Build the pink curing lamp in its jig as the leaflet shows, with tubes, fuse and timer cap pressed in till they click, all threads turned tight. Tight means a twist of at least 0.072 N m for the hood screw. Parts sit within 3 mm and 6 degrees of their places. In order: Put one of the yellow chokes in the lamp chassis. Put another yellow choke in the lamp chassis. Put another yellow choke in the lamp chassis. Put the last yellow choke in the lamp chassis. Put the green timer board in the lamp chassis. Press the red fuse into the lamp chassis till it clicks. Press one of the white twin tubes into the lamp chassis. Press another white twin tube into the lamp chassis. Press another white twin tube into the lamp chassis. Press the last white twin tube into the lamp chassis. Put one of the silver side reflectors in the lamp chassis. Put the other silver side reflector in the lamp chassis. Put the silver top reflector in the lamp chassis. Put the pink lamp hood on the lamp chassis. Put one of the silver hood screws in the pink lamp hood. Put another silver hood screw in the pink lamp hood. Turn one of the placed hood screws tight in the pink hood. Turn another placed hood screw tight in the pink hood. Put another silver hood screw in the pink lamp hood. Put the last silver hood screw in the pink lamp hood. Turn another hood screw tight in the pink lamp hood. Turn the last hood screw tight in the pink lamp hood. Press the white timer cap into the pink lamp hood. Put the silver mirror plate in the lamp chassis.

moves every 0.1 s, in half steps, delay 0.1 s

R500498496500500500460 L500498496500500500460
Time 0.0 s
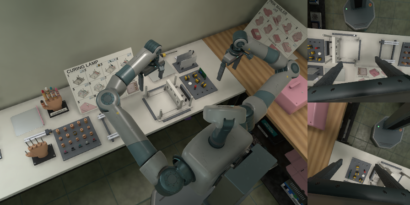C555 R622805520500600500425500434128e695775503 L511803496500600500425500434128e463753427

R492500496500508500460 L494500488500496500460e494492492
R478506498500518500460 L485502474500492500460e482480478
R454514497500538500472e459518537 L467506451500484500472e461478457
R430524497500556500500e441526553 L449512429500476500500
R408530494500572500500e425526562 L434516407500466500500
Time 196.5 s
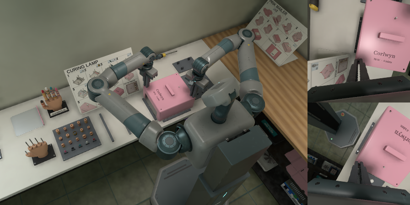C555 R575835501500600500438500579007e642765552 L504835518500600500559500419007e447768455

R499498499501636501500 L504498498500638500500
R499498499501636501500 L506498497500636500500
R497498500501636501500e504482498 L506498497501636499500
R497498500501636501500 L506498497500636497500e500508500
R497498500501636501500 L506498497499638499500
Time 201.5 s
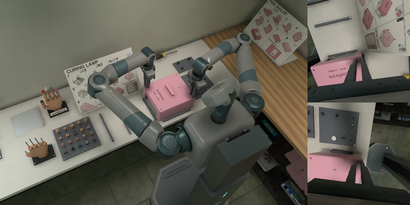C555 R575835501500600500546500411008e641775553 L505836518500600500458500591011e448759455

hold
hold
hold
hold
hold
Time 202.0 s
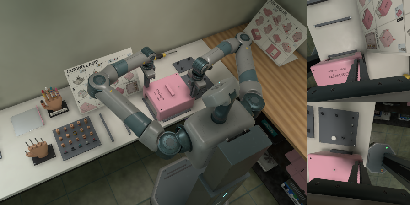C555 R575835501500600499545499411007e641775553 L505836518500600500459500591008e448759455

R501500499503544500500 L500498497500544500500
R501500499503590500500 L500498497500590500500e500508503
R501500499500624500500 L500498497500624500500
R501498499500632500500e504484498 L500498497500632500500
R501498499500634500500 L500498500501634501500
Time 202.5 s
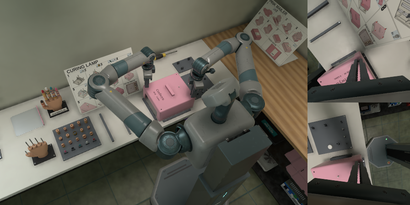C555 R575835501500600500496500400007e641773553 L505836518501600500508500600008e448761455

R500498497500636500500 L500498500501636501500
R500498497500636500500e503486500 L500498500503636500500
R500498497500636500500 L500498500503636500500
R500498497500636500500 L500498500503636500500
R500498497500636500500e506484500 L501498499503636500500
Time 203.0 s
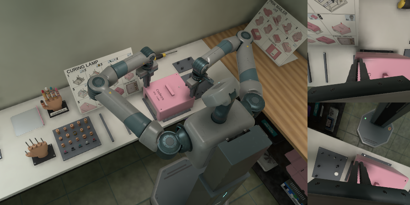C555 R575835501500600500408500460007e641770553 L505836517500600500593500536008e447764455

R500498497500636500500 L503498500500636500500e500512503
R500498497500636500500 L503498500500636500500
R500498497499636501500 L503498500500636500500
R500498497499636501500e506488497 L504498498501636499500
R500498497500636503500 L504498498501636499500
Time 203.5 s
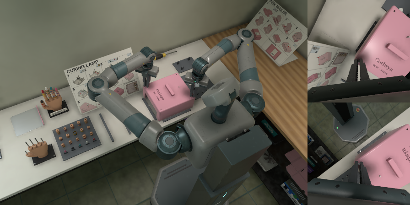C555 R575836501500600500412500548007e642766552 L504836518500600500586500449008e447767455

R500498497501634501500 L506498497501636499500e502512504
R499498499500634500500 L506498497501636499500
R499498499500636500500 L506498497500636500500
R499498499500636500500e498486496 L506498497499636499500
R499498499501636501500 L507498495499636499500
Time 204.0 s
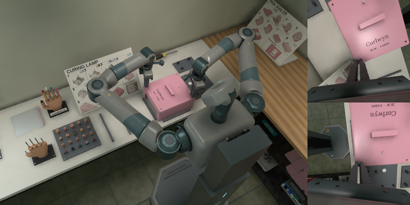C555 R575836501501600499494501600007e642763552 L504836518499600501502501400008e447769455

R499498499501636501500 L507498495499636499500e503512506
R499498499501636501500 L507498495499638499500e500504500
R497498500501636501500e503482497 L507498495499638499500
R497498500501636501500 L507498495499636499500
R497498500503636500500 L505498494500636500500
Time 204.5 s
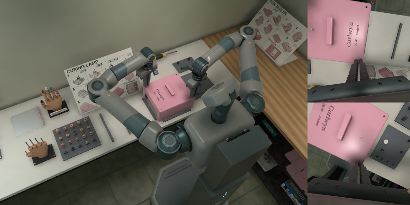C555 R575836501500600499587500549008e642759551 L504836518500600500411500455008e447770455

R497498500503636500500e499482499 L504498496500636500500
R497498500501636501500 L504498496500636500500
R500498500501628501500 L504498496499628499500
R500498500501590501500 L504498496499592499500
R500498500500546500510 L503498497499548499510
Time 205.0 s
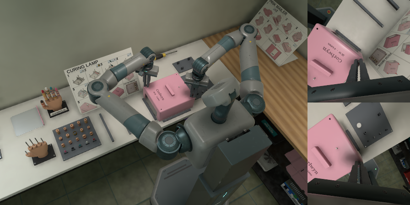C555 R575836501500600500593500463008e642756550 L505836518500600501409500541008e447773456

R500498500500514500507 L501498496500516500507
hold
hold
R500500497500492500500 L501498499500492500500
R500500497500456500500e497504500 L501498499500454500500
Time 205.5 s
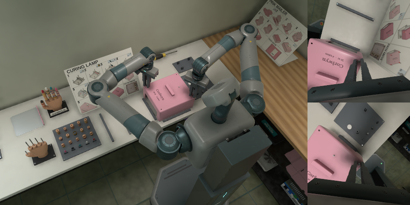C555 R575836501500600500588500452015e642756550 L505836518500600500415500552015e447773455

R501500499500412500500 L501498499500410500500
R501498499501380501500 L501498499500378500500
R501498499501368501500e499518501 L501500499499368499500
R500498497501364501500 L501500499499366499500e503492503
R500498497500364500500 L500498497499364499500
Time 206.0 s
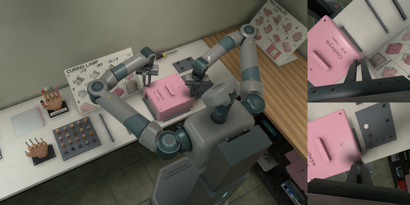C555 R575836501500600500598500521015e642758551 L505836518500600500401500483015e447772456

R500498497500364500500 L500498497500364500500
R501498499500364500500e499518501 L500498497500364500500
R501500499500364500500 L501498499500364500500
R501498499500364500500 L501498499500364500500
R500498497500366500500e500518503 L500498497500364500500e501488501
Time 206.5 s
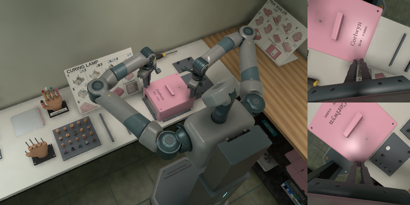C555 R575836501500600500524500597015e642762552 L505836518500600500472500404015e447770455

R500498497501366501500 L500498497500366500500
R501500499501364501500 L500498497500366500500
R501500499500364500500e499518501 L501498499500364500500
R500498497500364500500 L501498499500364500500
R500498497500364500500 L501498499500364500500
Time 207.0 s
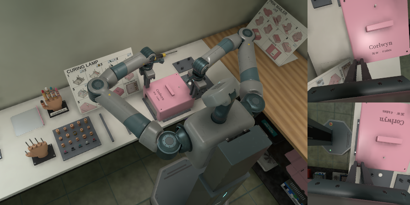C555 R575836501500600500430500572015e642766552 L505836518500600500567500425015e447768455

R500498497500364500500e500518503 L500498497500364500500e501488499
R500498500500364500500 L500498497500364500500
R501500499500364500500 L501498499500364500500
R501500499500364500500e497518500 L501498499500364500500
R501498499500366500500 L501498499500366500500
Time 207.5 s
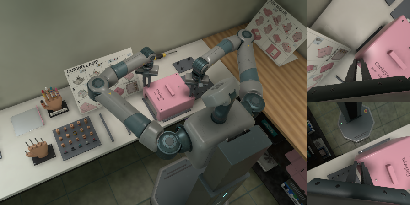C555 R575836501500600500401500488015e642770553 L505836518500600500600500507015e447765455

R500498497500366500500e499510501 L501498499500366500500
R500498497500364500500 L500498497500364500500
R500498497501364501500 L500498497500364500500e503484500
R501498499501364501500 L500498497500364500500
R501500499501364501500e500514500 L501498499500364500500
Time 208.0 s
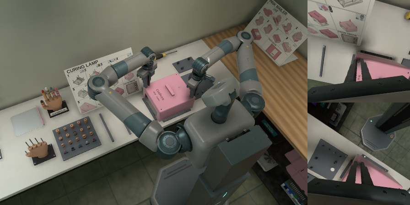C555 R575836501500600500457500410015e641773553 L505836518500600500547500588015e448762455

R500500497500364500500 L501498499500364500500
R500498497501372499500 L501498499500372500500
R500498497501410499500 L500498497500410500500
hold
R501498499500486500500 L500498497500486500500
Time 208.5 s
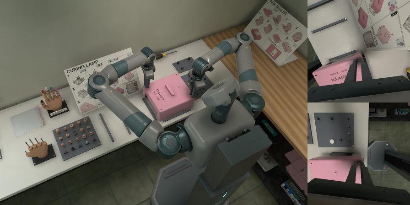C555 R575836501500600500542500409015e640775553 L505836518500600500462500592015e448760455

R501498499500498500485 L501498499500496500485
hold
hold
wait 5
L504498498
hold
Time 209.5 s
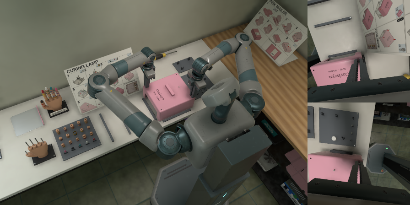C555 R575836501501600500545500411008e640775553 L505836518500600500458500591008e448759455

hold
R500498497501544501500 L504498498501546499500
R500498497501590501500e503490500 L504498498501592499500
R500498497501624501500 L504498498501626499500
R500498497499632501500e507484498 L504498498501634499500e500514503
R500498497499634501500 L503498500501636499500
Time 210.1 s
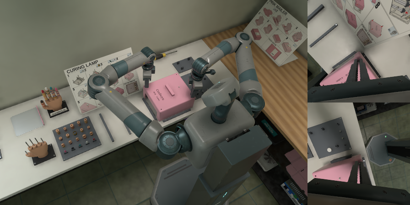C555 R575836501500600500476500403008e641773553 L505836518500600500528500596008e448762455

R500498497499636501500 L503498500501638499500
R500498497500636500500e503490500 L503498500501638499500
R500498497500636500500 L503498500501638499500
R500498497500636500500e506482500 L503498500501636499500
R500498497500636500500 L504498498501636499500
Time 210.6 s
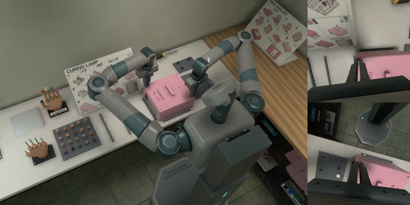C555 R575836501500600500408500460008e641770553 L505836518500600500593500536008e447765455

R500498497500636500500 L506498500501638499500
R500498497501634501500e506486500 L506498500501638499500e499510501
R500498497501634501500 L506498500501638499500
R499498499501634501500 L506498500501638499500
R499498499500636503500e507486498 L507498498501638499500
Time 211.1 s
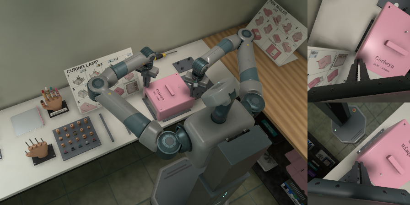C555 R575836501501600500423500564008e641766552 L504836518500600500573500432008e447767455

R499498499500636503500 L507498498501638499500
R499498499500636503500 L507498498501638499500
R499498499501636501500e501488499 L507498498500638497500
R499498499501636501500 L508498497500638497500
R499498499501636501500e504480498 L508498497499638499500
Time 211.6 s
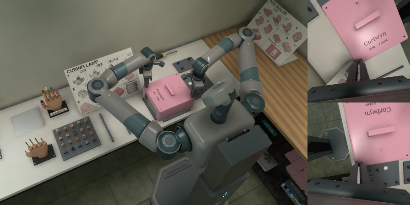C555 R575836501501600500514500599008e642763552 L504836518500600501481500402008e447770455

R499498499501636501500 L508498497499638499500
R499498499501636501500 L508498497499638499500e503508506
R499498499501634501500 L508498497499638499500e500506500
R499498499501634501500e504484498 L507498495500638497500
R500498500501636501500 L507498495499638499500
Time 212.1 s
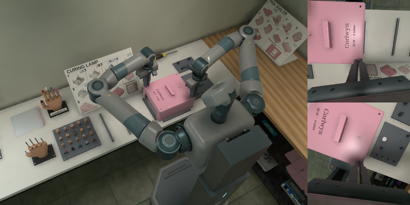C555 R575836501500600500591500541008e642759551 L504836518500600501406500465008e447771456

R500498500501636501500 L507498495499636499500
R499498499501636501500e500484497 L506498497500636500500
R500498500500628500500 L506498497500630500500
R500498500500590500500 L506498497500594500500
R500498500500548500510 L506498497499550499510
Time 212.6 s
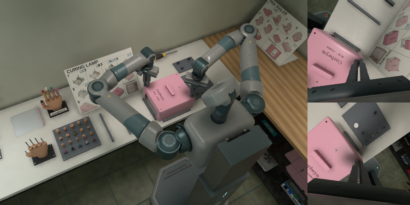C555 R575836501500600500590500456012e642756550 L505836518500600500413499550008e447773456

R500498500500516500507 L504498496499516499507
hold
hold
R500500497501492501500 L501500499501492499500
R500500497501454501500 L501500499500456500500
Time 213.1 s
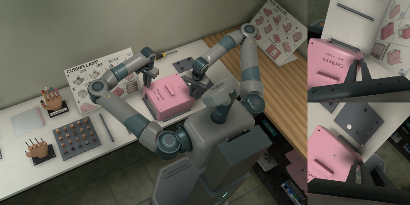C555 R575836501500600500588500453015e642756550 L505836518500600500415500552015e447773456

R500500497500410500500e496512502 L501498499500412500500
R501498499501378499500 L501498499500380500500
R501498499500368500500 L501498499500368500500
R500498497500366500500e502516504 L500498497500364500500
R501498499500364500500 L500498497500364500500e501492501
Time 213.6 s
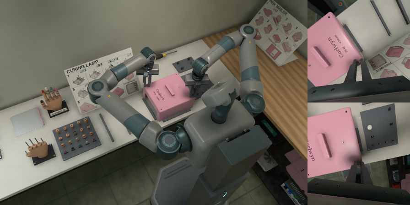C555 R575836501500600500591500541015e642759551 L505836518500600500406500465015e447772456

R500498497501364501500 L500498497500364500500
R500498497501364501500 L500498497500364500500
R500500497500364500500 L500498497499364499500e503494503
R500500500500364500500 L501498499499364499500
R501500499500364500500e501520501 L500498500500364500500
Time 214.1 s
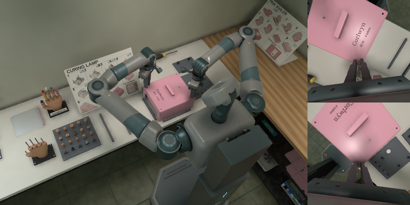C555 R575836501500600500513500599015e642762552 L505836518501600500481500402015e447770456

R501498499500364500500 L501498499500366500500e500488497
R501498499500364500500 L501498499500366500500
R500498497500366500500e499516501 L500498497500364500500
R500498497500366500500 L500498497500364500500
R500498497500364500500 L501498499500364500500
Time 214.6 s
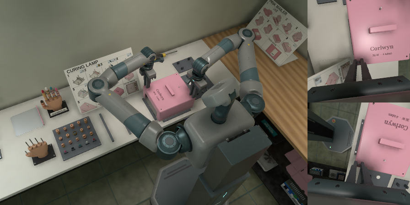C555 R575836501500600500423500564015e642766552 L505836518500600500573500432015e447767455

R501498499500364500500e503516503 L501498499500364500500
R501498499500364500500 L501498499500364500500
R501500499500364500500 L500498497500364500500
R500500497500364500500e500518503 L500498497500366500500
R499498499500364500500 L500498497500366500500
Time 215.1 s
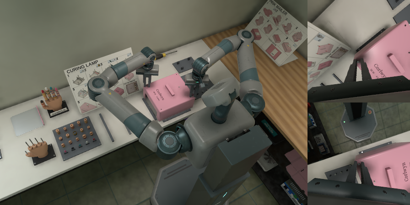C555 R575836501500600500403500477015e642769553 L505836518500600500599500516015e447766455

R500498497500366500500 L501498499500364500500e503484500
R500498497500364500500 L501498499500364500500
R501498499501364501500e500512500 L501498499500364500500
R501498499501364501500 L500498497500364500500
R501500499501366501500 L500498497500364500500
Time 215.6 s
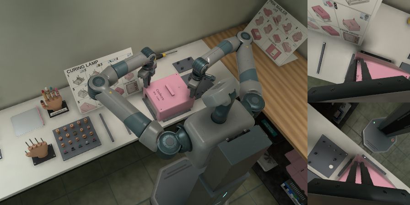C555 R575836501500600500468500405015e641772553 L505836518500600500538499592015e448762455

R500500497500366500500 L500498497499364499500
R500498497500372500500e497514500 L501498499499372499500
R501498499501408499500 L500498500500410500500
L501498499500454500500
hold
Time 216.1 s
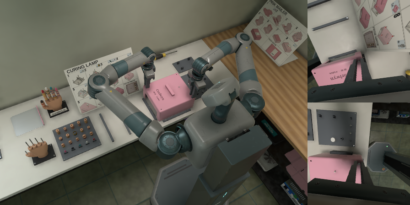C555 R575836501500600500546500411015e641775553 L505836518500600500460500592015e448760455

R500498497500498500485 L500498497500498500485
hold
L500498497500500500500
hold
hold
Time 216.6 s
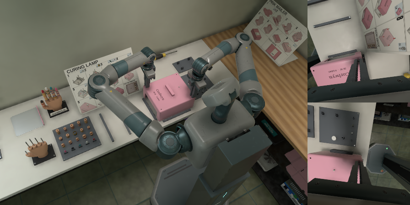C555 R575836501500600500546500411007e640775553 L505836518501600500460500592008e448760455

hold
hold
hold
hold
hold
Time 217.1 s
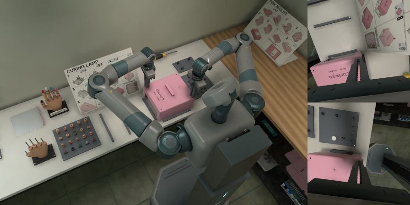C555 R575836501500600500546500411007e640775553 L505836518501600500460500592008e448760455

hold
R499498499501544501500 L498498496500544500500
R499498499501590501500 L498498496500590500500e502510504
R499498499501624501500 L500498497500624500500
R500498497500634500500e506488500 L500498497501634501500
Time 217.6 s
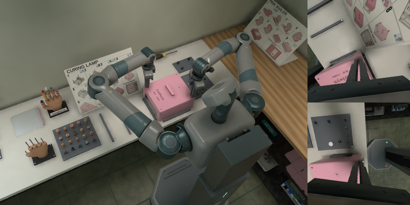C555 R575836501500600500497500400007e641774553 L505836517501600500510500600008e448761455

R500498497500636500500 L499498499501636501500
R500498497500636500500e506482500 L500498500503636500500
R500498497500636500500 L500498500503634500500
R501498499500636500500 L500498500503634500500
R501498499500636500500e507486501 L501498499503636500500e501508501
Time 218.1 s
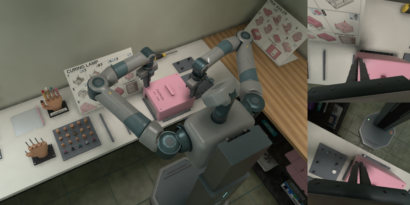C555 R575836501500600500419500442007e641770553 L505836517500600500584500554008e447765455

R501498499500636500500 L503498500500636500500
R501498499500636500500 L503498500500636500500
R501498499500636500500e504486498 L504498501501636499500
R500498497501636501500 L506498500501636499500
R500498497501636501500 L506498500501636499500
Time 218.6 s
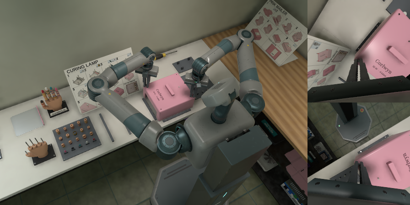C555 R575836501501600500408501539007e641767552 L504836517500600500590500457008e447767455

R500498497501634501500e501486499 L506498500501636499500
R500498497500634503500 L508498500501636499500
R500498497500636503500e506484497 L510498498500636497500
R499498499500636500500 L510498498500636497500
R499498499500636500500 L511498497500636497500e502512504
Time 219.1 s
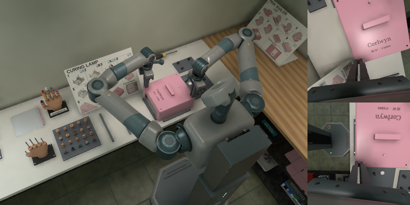C555 R575836501501600500494500600007e642763552 L504836518499600500501500400008e447770455

R499498499500636500500 L510498495500636497500e502510504
R499498499501636501500 L510498495500636497500e500508500
R499498499503636503500e506484497 L510498495499638499500e502510504
R499498499503636503500 L510498495499638499500e503514506
R499498499501636501500 L508498494499636499500e502512504
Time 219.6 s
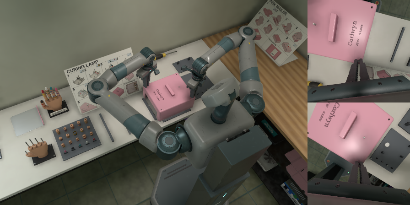C555 R575836501500600500582500558007e642760551 L504836518499600501415500447008e447771455

R499498499501636501500 L507498495499636499500e503512506
R499498499500636500500 L507498495499636499500e501508501
R499496499501636501500 L505498494499636499500
R499498499500628500500 L505498494499628499500
R499498499501590501500 L503498494500590500500
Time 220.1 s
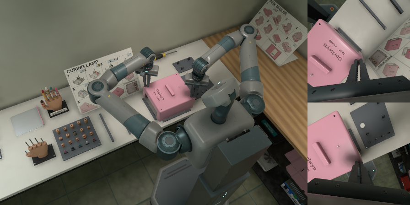C555 R575836501500600500596500471007e642757550 L505836518500600501406500534008e447773455

R499498499500548500510 L503498494500548500510
R499498499501516501508 L503498494500516500507
R500498500500502500500e501496501
R501500499
R501500499500492500500 L501500499500492500500
